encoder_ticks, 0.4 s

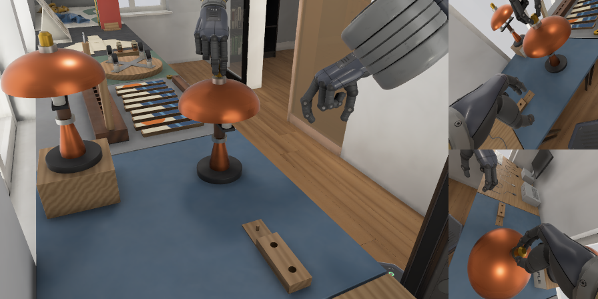R joints 11 74 -77 51 103 -73 -67, 552 26 1082, 0 -1 -100, -17 99 -1, 17, tips 14 30 124, 24 61 126, 6 63 125, -10 40 62, -21 40 56. L joints 45 66 -133 138 9 -100 115, 295 142 1033, 0 0 -100, -98 -20 0, 55, tips 15 -12 124, 24 -82 126, 6 -82 126, -10 -40 66, -22 -39 59. Torso joints 751. Base. Camera 379 851 1348, 16 -85 -51, -98 -19 0
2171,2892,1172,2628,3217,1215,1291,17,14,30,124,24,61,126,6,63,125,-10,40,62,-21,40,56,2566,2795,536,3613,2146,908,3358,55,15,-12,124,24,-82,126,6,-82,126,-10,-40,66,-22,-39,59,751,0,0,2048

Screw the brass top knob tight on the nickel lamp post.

2289,2898,1059,2902,2950,1452,1951,2,16,46,119,22,51,123,6,55,122,-10,41,57,-21,41,52,2565,2794,536,3612,2145,908,3358,56,15,-11,124,24,-82,126,6,-82,126,-10,-40,65,-22,-39,60,751,0,0,2048
